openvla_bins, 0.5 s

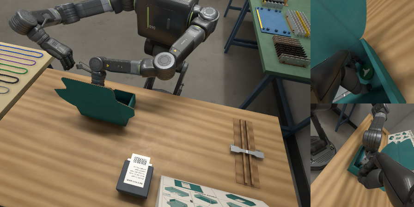R -410 -187 796, -5 57 82, 97 22 -9, 0, tips 13 41 124, 22 49 125, 4 50 125, -12 51 122, -28 53 109. L -309 8 872, -5 57 82, 25 -78 57, 43, tips 15 -7 124, 15 -87 125, 6 -44 72, -10 -40 63, -22 -40 57. Base. Camera 762, 5 -57 -82

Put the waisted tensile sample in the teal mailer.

128 128 128 128 128 128 0 128 128 128 128 128 128 128 128 128 128 128 128 128 128 128 155 90 68 128 128 128 115 128 128 128 128 128 128 128 128 129 128 128 129 128 129 129 128 128 128
